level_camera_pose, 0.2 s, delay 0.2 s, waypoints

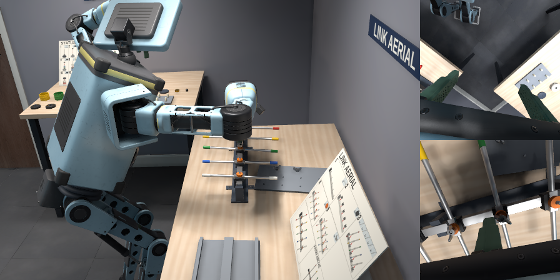R 67 754 1453, -1 100 -1, -13 -1 -99, 0. L -348 492 1877, 0 100 0, -43 0 90, 110. Base. Camera 1628, -3 46 89, 100 7 0
R517688613499600499487499401000 L413623719500600500457500590110 B500500500

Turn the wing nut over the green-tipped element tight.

R521688606499600500523500403000
